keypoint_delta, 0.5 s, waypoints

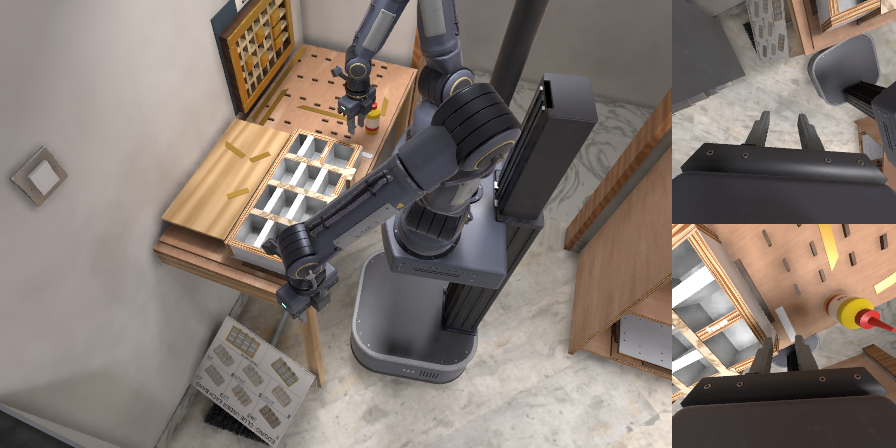R 46 933 987, 0 100 0, 70 0 72, 31. L -61 827 363, 0 100 1, 72 -1 69, 40. Base. Camera 1879, -1 83 56, 100 2 0

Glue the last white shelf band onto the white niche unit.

R506568501517500490486499510 L500500500500500500500500500 B500500500
